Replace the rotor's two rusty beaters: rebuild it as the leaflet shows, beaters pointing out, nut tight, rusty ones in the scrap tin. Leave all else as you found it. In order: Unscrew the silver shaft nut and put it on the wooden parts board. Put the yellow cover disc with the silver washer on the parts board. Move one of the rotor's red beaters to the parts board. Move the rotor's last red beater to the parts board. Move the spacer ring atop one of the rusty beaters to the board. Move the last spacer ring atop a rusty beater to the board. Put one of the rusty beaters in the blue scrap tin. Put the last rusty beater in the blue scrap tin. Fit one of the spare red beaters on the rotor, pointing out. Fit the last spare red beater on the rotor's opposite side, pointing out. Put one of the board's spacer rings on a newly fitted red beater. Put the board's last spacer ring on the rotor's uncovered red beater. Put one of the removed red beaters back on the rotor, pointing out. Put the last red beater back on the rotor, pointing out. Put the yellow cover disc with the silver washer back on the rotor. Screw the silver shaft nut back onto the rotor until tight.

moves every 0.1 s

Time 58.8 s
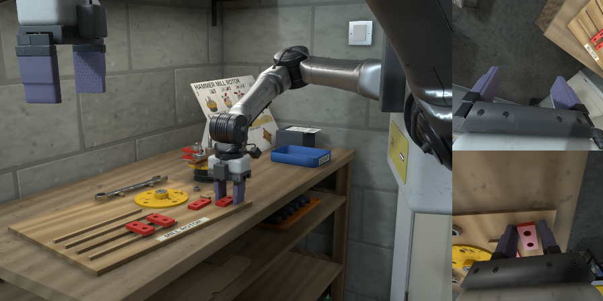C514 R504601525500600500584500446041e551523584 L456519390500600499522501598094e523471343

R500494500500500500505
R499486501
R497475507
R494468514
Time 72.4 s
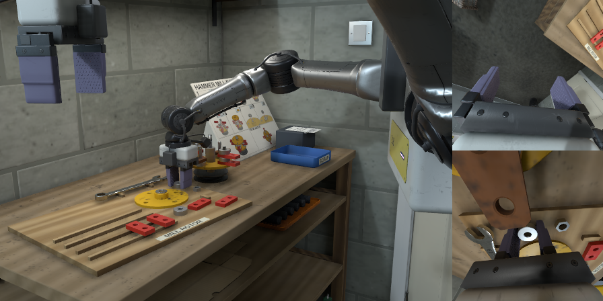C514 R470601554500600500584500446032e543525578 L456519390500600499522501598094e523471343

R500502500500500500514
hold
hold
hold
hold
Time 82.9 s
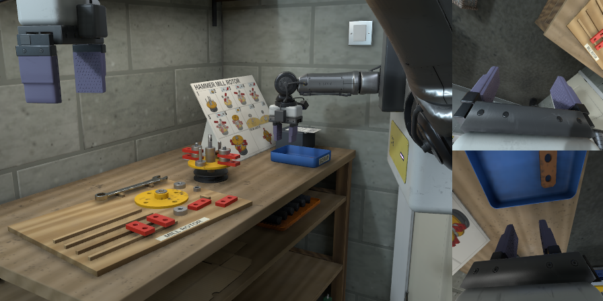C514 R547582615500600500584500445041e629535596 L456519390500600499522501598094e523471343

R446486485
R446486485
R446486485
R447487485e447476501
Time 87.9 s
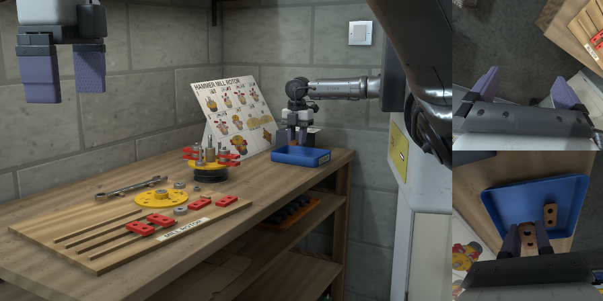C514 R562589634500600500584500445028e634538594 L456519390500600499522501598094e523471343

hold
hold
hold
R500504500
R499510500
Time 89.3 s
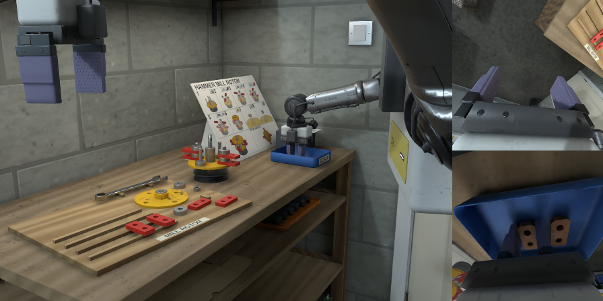C514 R562603634500600500584500445028e631537595 L456519390500600499522501598094e523471343

hold
hold
hold
hold
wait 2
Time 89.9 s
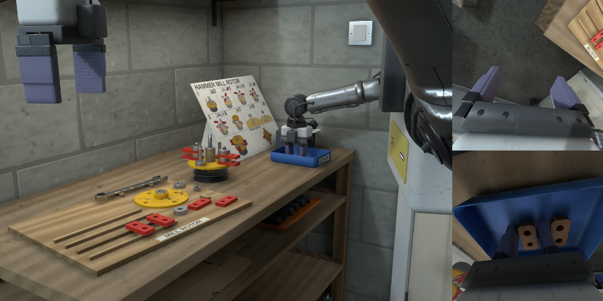C514 R562603634500600500584500445038e631537595 L456519390500600499522501598094e523471343

R500493500
R500485500500500500503
R500473500
R498465498500499500500
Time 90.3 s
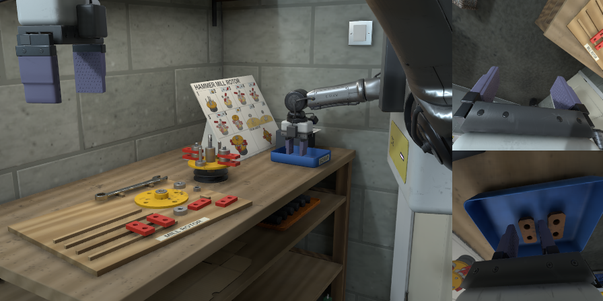C514 R562597634500600500584500445040e632537595 L456519390500600499522501598094e523471343

R493462490500497500500
R487465481500495500500
R481472472500492500500
R476479465499490500500
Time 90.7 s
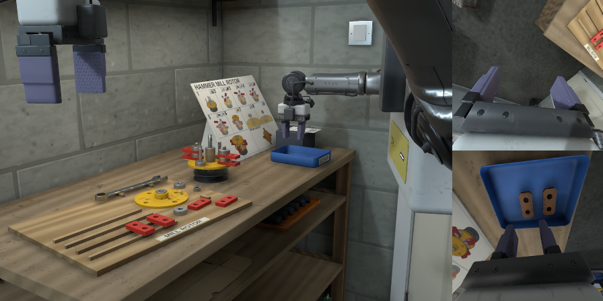C514 R557582627500600500588500452041e633536595 L456519390500600499522501598094e523471343

R473487459499488500500
R470492456500487500500
R469496455500487500500
R469499454500487500500
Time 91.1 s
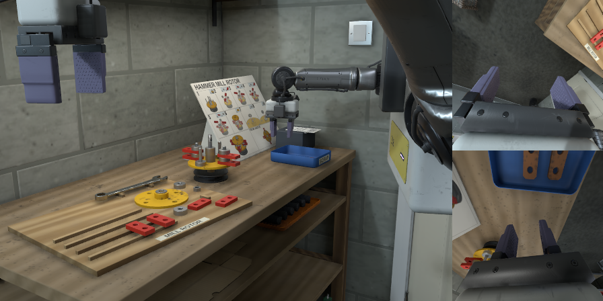C514 R545578609500600500595500468041e626533597 L456519390500600499522501598094e523471343

R469500454499487500500
R469500453499487500500
R468500453499487500500
R468500454500486500500e461484503 Le500500499
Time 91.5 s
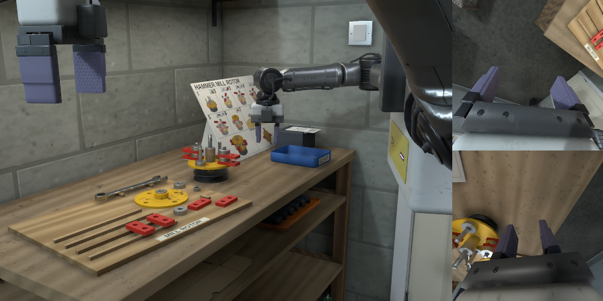C514 R532578589500600500599500487041e613528599 L456519390500600499522501598094e523471343

R469500454500486500500e457482501
R469499454500487501500e457483499
R469500454499487500500e453485496
R469500453499487500500e451485493
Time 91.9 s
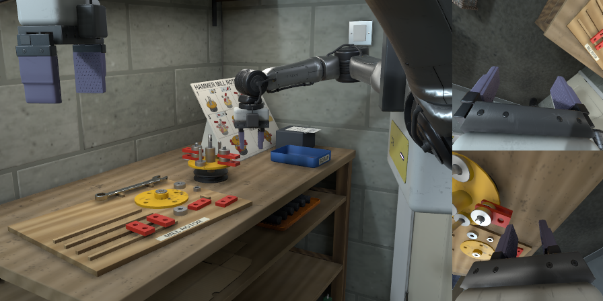C514 R518578569500600500600500507041e594521599 L456519390500600499522501598094e523471343

R469500453500487500500
R469500454500487501500
R468499454499486501500
R468499454499486500500
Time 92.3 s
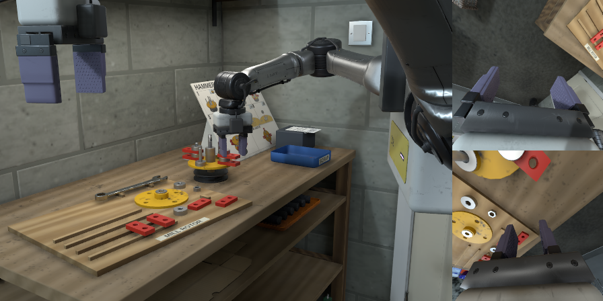C514 R505578549500600500596500527041e572516594 L456519390500600499522501598094e523471343

R469500453500487500500e449492476
R469500453500487500500e451491473
R469500454500487500500e454493471
R469500454500486501500e456498469
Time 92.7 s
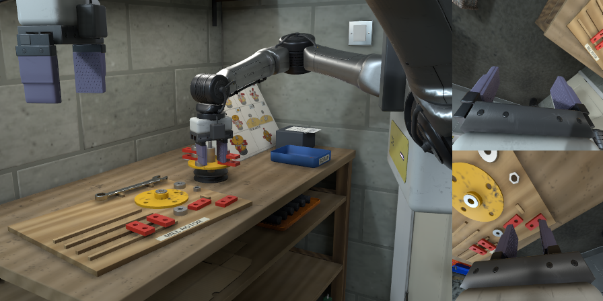C514 R492578529501600500589499545041e551513582 L456519390500600499522501598094e523471343

R469500453499486501500e458499466
R469500453499487500500
R469501455500487500500
R470502456500487501500
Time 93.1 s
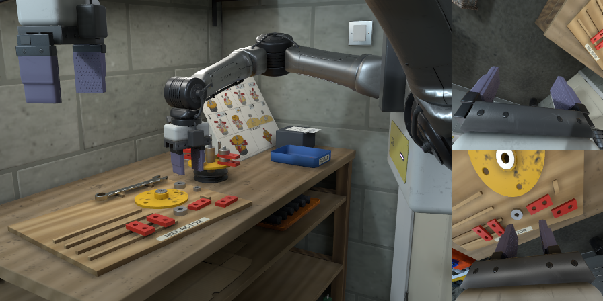C514 R478578510500600500578500562041e534513567 L456519390500600499522501598094e523471343

R471507457500488501500
R473512460500489500500
R478521466500490500500
R483527474500493501500e483514472
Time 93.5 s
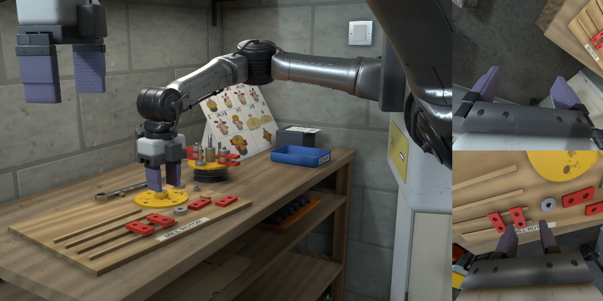C514 R467583492501600500567500574041e521518551 L456519390500600499522501598094e523471343

R490525486500496501500
R496518496
R499510500
hold
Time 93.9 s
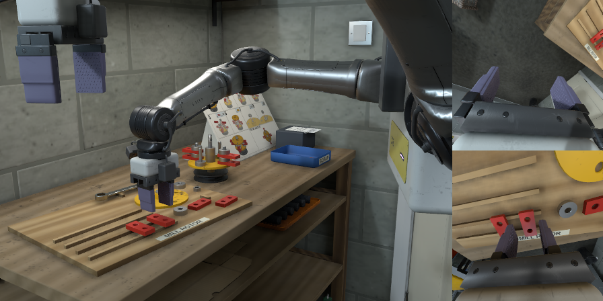C514 R465591489500600500564500577041e519522546 L456519390500600499522501598094e523471343

R500501500
hold
hold
R499504502
R498508503
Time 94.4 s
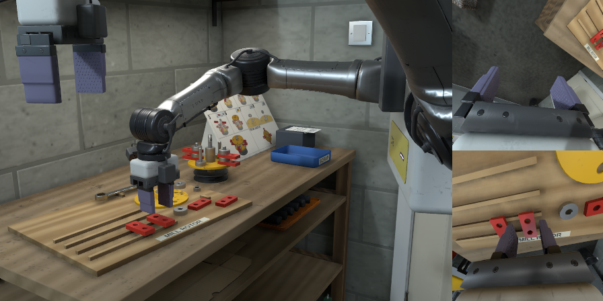C514 R464593489500600500564500577041e519523546 L456519390500600499522501598094e523471343

R498513503
R498515502500499500460
R499514501
R500510500500500500500
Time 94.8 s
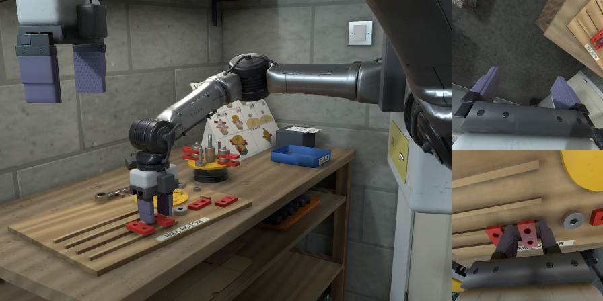C514 R464598490500600500564500577041e518526545 L456519390500600499522501598094e523471343

R500505500
hold
hold
hold
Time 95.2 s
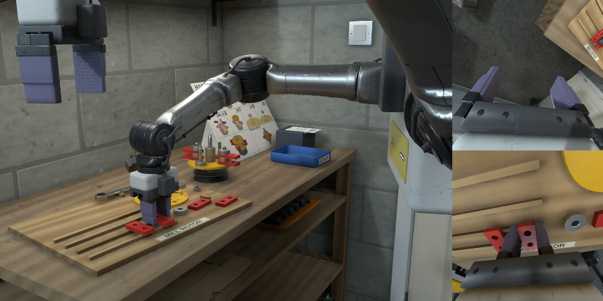C514 R464599490500600500564500577028e518527545 L456519390500600499522501598094e523471343

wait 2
R500493500
R500486501
R501478505500502500500
R503474511500504499500
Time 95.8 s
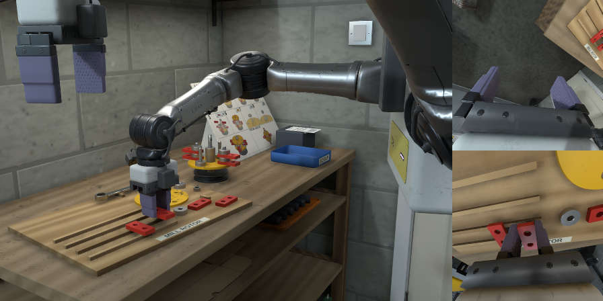C514 R464594490500600500565500576028e519524547 L456519390500600499522501598094e523471343

R507474522500508499500
R511478532500512500500
R514483542500515500500
R516487547500517500500e526488536
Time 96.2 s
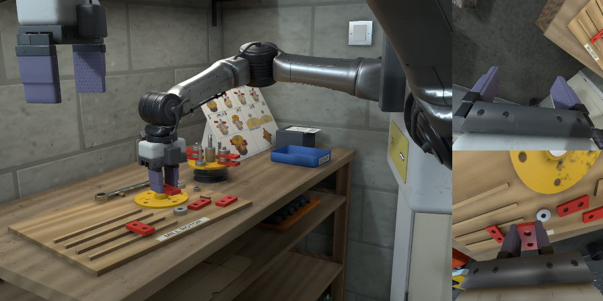C514 R468584503500600500576500565028e526518558 L456519390500600499522500598094e523471342

R516488549500518500500e529490536
R516488549500518499500e531490534
R517489550500519499500
R517489550500519500500
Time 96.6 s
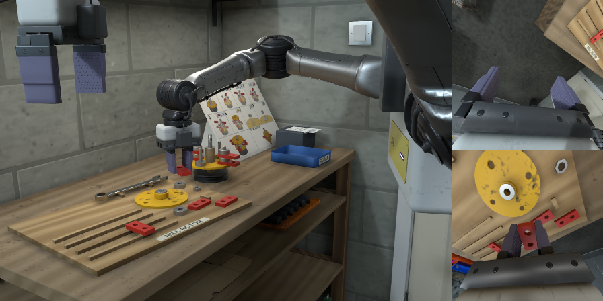C514 R475580524500600500591500542028e539514572 L456519390500600499522500598094e523471342

R516489550500518500500
R516489549500518499500
R516488549500518499500
R516489549500518500500e532496520
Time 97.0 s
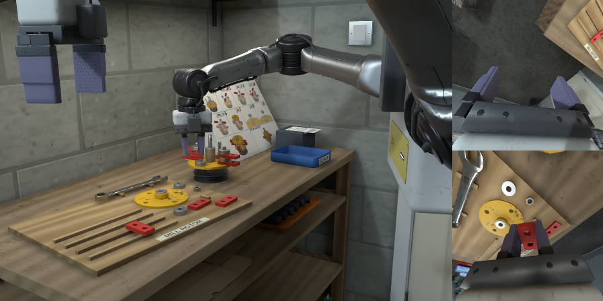C514 R482575545500600499599500516028e553514584 L456519390500600499522500598094e523471342

R516489550500518500500e532496518
R516488550501518500500e531498516
R517489550501518500500e531501515
R517489549500518500500e530501513
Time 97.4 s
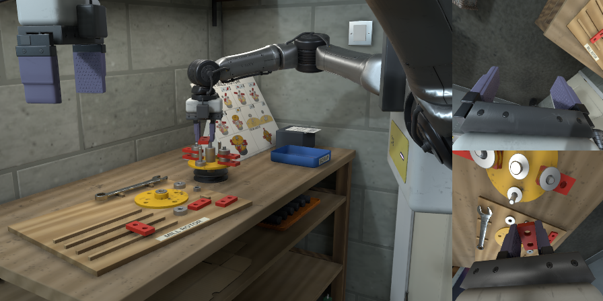C514 R489570566500600500599500489028e566513591 L456519390500600499522500598094e523471342

R516489549500518500500
R515490549500518499500
R515492547500518499500
R515496544501517500500
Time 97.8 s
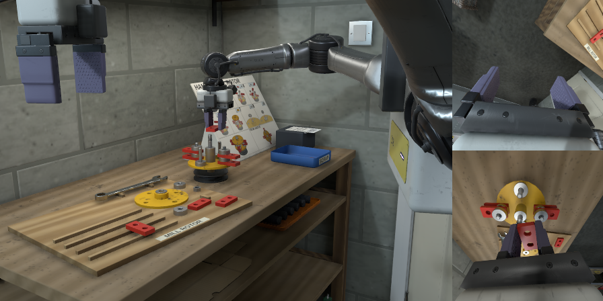C514 R496566587501600499593499463028e577514595 L456519390500600499522500598094e523471342

R513503539501514500500
R511510532500512500500
R507517522500508500500
R504520513500505500500
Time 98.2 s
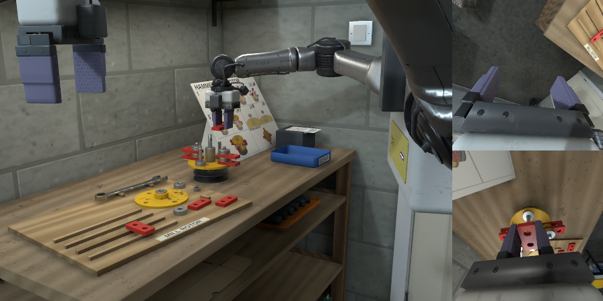C514 R500570601500600499585499447028e582517597 L456519390500600499522500598094e523471342

R502518506e500501500
R501513502
R500506500
hold
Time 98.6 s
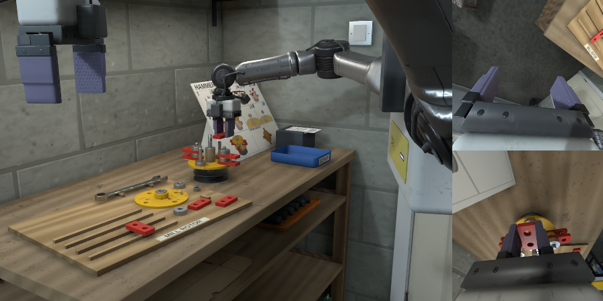C514 R501576602500600499584499446028e581518597 L456519390500600499522501598094e523471343

hold
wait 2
R500503499501500501500
R500505499
R501508499
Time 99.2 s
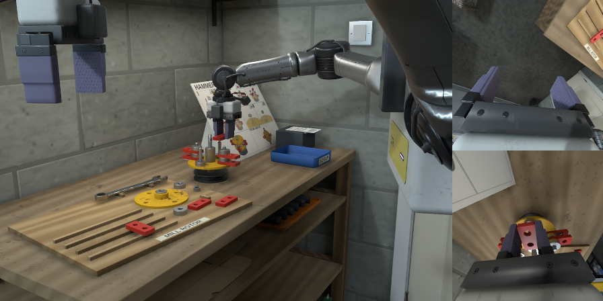C514 R501577602500600500584500446028e582518597 L456519390500600499522501598094e523471343

R500508500
R500510500
R500513500
R500517500
